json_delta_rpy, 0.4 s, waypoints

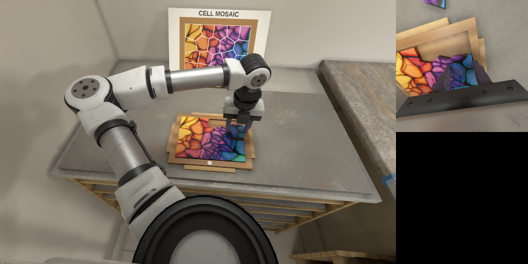R 627 -92 69, 0 0 -100, -2 -100 0, 50. Base. Head 5 53. Camera 244 7 546, 60 5 -80, 9 -100 0

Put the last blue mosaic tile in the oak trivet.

{"arm": {"position": {"x": -3.9, "y": -5.0, "z": -4.1}, "rotation": {"roll": 0.0, "pitch": 0.1, "yaw": 1.5}, "grip": 0.41}, "base": {"forward": -0.1, "left": -0.1, "turn_left": 0.0}, "head": {"pan": -0.2, "tilt": -0.1}}
